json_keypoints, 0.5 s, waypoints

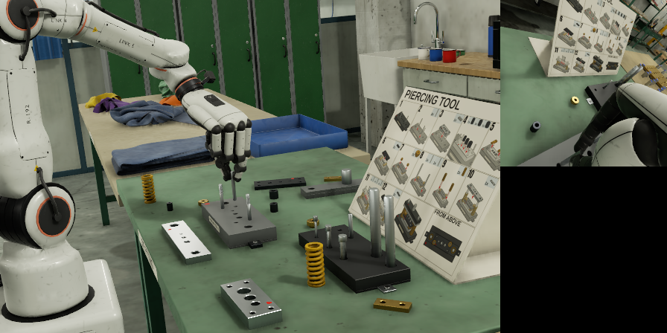R 480 144 109, 1 -2 -100, 57 -82 2, 0, tips 21 52 176, 23 76 178, 9 64 89, -15 60 80, -31 59 72. Base. Camera 128 -1206 469, 27 93 -24, 95 -30 -9
{"arm": {"points": [478.9, 145.9, 229.1, 474.0, 152.3, 108.9, 485.4, 135.9, 109.2], "thumb": [21.5, 52.2, 176.0], "index": [23.3, 76.2, 178.0], "middle": [9.2, 63.9, 88.9], "ring": [-14.6, 60.0, 79.9], "little": [-31.2, 59.2, 72.5]}, "base": [0.0, 0.0, 0.000]}

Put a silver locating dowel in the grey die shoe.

{"arm": {"points": [479.4, 145.4, 224.4, 473.7, 152.8, 104.4, 485.1, 136.3, 104.5], "thumb": [22.5, 62.1, 173.5], "index": [24.8, 66.7, 174.5], "middle": [9.2, 63.2, 89.0], "ring": [-14.9, 60.2, 79.9], "little": [-30.4, 58.9, 72.8]}, "base": [-0.1, -0.1, 0.000]}
